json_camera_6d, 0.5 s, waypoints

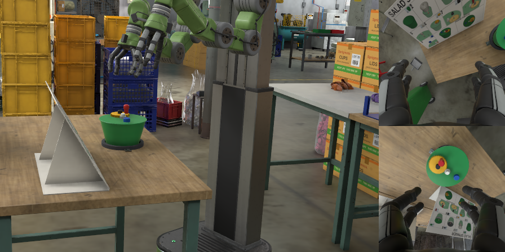R -254 -211 2070, -23 97 -6, 84 16 -52, 81, tips 18 -48 147, 18 48 146, -18 48 147, -18 -48 147. L -137 -213 1725, -28 96 -3, 9 5 99, 126, tips 18 74 147, 18 -74 147, -18 -74 147, -18 74 147. Base. Camera 572, 5 -97 -23
{"right": {"position": [-0.254, -0.211, 2.070], "rotation": [0.497, 0.174, 0.850, 0.837, 0.165, -0.523], "gripper": 0.081, "thumb": [0.018, -0.048, 0.147], "index": [0.018, 0.048, 0.146], "middle": [-0.018, 0.048, 0.147], "ring": [-0.018, -0.048, 0.147]}, "left": {"position": [-0.137, -0.213, 1.725], "rotation": [-0.956, -0.274, 0.104, 0.093, 0.054, 0.994], "gripper": 0.126, "thumb": [0.018, 0.074, 0.147], "index": [0.018, -0.074, 0.147], "middle": [-0.018, -0.074, 0.147], "ring": [-0.018, 0.074, 0.147]}, "base": [0.000, 0.000, 0.000]}

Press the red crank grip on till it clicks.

{"done": true}
